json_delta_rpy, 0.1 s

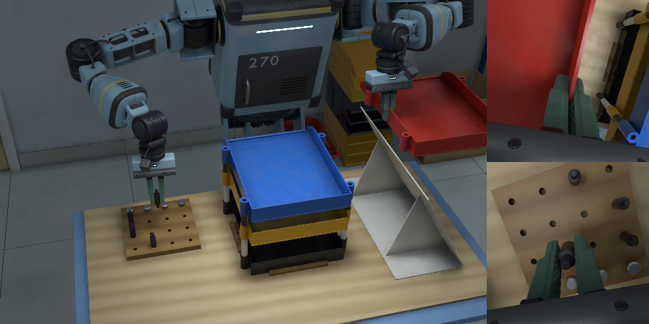R 438 -436 127, 26 -2 -97, -8 -100 0, 15. L 497 177 337, 26 0 -97, 0 -100 0, 3. Base. Camera 1759 -515 1240, -77 19 -60, 23 97 0

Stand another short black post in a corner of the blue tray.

{"right": {"position": {"x": 13.3, "y": 13.5, "z": 14.0}, "rotation": {"roll": 0.0, "pitch": 0.0, "yaw": 0.7}, "grip": 0.00}, "left": {"grip": 0.00}}
